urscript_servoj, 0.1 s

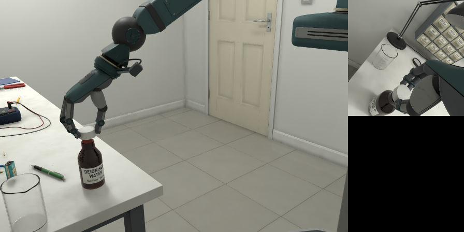R joints -74 78 43 20 0, 263 756 143, 1 3 -100, 28 96 3, 29, tips 15 25 124, 24 69 125, 5 69 125. Torso joints 784. Camera -405 991 417, 76 -55 -34, -60 -80 -4
servoj([-1.2891, 1.3688, 0.7440, 0.3564, 0.0009])
rq_move(179)
set_thumb([0.015, 0.025, 0.124])
set_index([0.024, 0.069, 0.125])
set_middle([0.005, 0.069, 0.125])
set_torso([0.784])

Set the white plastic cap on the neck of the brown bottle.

servoj([-1.2895, 1.3856, 0.7279, 0.3550, 0.0019])
rq_move(217)
set_thumb([0.018, 0.060, 0.110])
set_index([0.021, 0.050, 0.119])
set_middle([0.005, 0.050, 0.118])
